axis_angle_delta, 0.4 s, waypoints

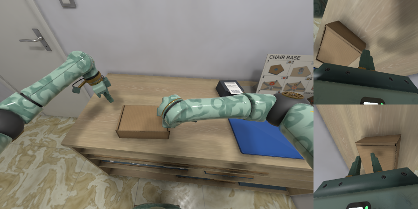R 494 -40 142, 60 5 -80, -80 2 -60, 30. L 582 235 138, 1 -23 -97, 89 45 -10, 0. Base. Head 0 48. Camera 164 0 564, 67 0 -74, 0 -100 0

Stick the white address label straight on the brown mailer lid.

right position: 4.5 -14.2 0.1; rotation: 0.16 -0.94 0.30 15.4
left position: -1.2 -1.1 0.9; rotation: -0.04 -0.22 -0.97 29.0
base: 0.0 0.0 0.0
